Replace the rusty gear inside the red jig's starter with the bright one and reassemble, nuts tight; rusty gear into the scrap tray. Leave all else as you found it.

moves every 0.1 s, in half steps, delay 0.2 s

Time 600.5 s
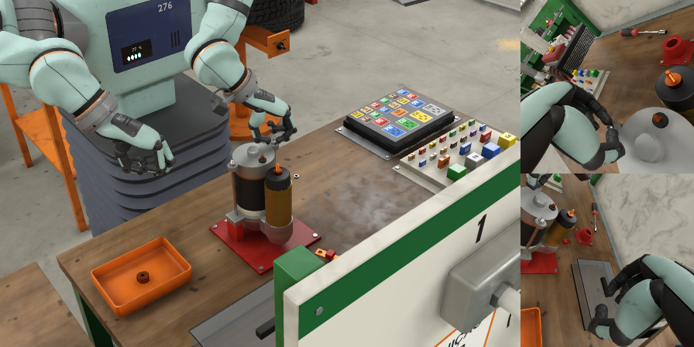C537 R455643428501600500598499481006t514526591i515553592m505536562e362579442 L503660474501600500401501485001t515471591i516452593m505464562e501564519

Lt500499498i500504497m500500499
Lt500498498i500505498m500500498
L502498502500528502500t500498498m500500497
L502498502500570500500t500497498i501506497
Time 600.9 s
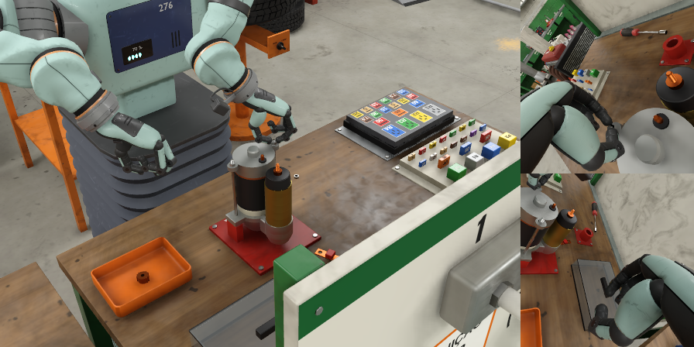C537 R455643428501600500598499481006t514526591i515553592m505536562e362579442 L503660474501600500401501485000t515471590i515452592m505464562e501564519

L499498504500570500500t500495498i501506497m500500497
L499498504500534500500t501494497i501506497
Li502507496m500500497
Li501507497
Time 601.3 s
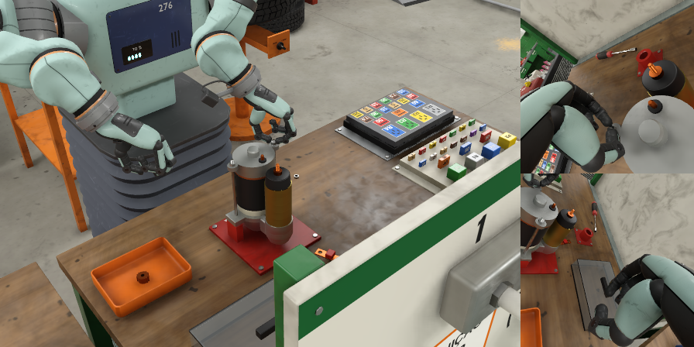C537 R455643428501600500598499481006t514526591i515553592m505536562e362579442 L503660474500600500403500523001t515472590i515453592m505464558e509563523

Lm500500497
L499498504500528502500
L499500504500570502500
L499500504500596500500m500499498
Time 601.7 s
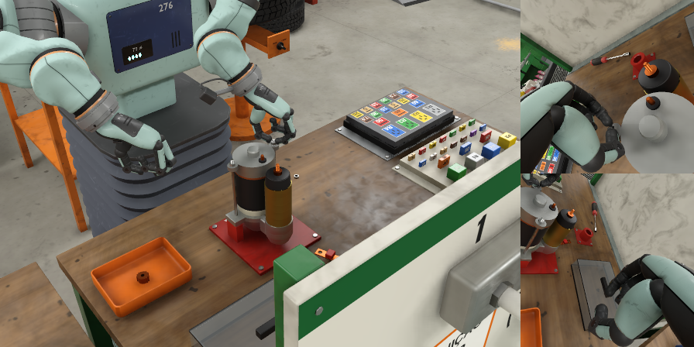C537 R455643428501600500598499481006t514526591i515553592m505536562e362579442 L503660474500600500404500527001t515472590i515453592m505464555e511563524

L499500504500604500500
L499500504500606500500
L499500504500608500500
L499500504500604500500
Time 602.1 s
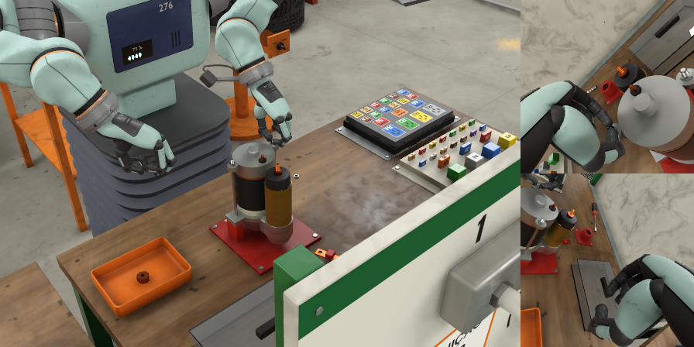C537 R455643428501600500598499481006t514526591i515553592m505536562e362579442 L503660474500600500444500583001t515472590i515453592m505463553e532569536

L499500506500598500500
L499502506502584502500e490478512
L499502506502562502500
L500500502498544500500e483484491
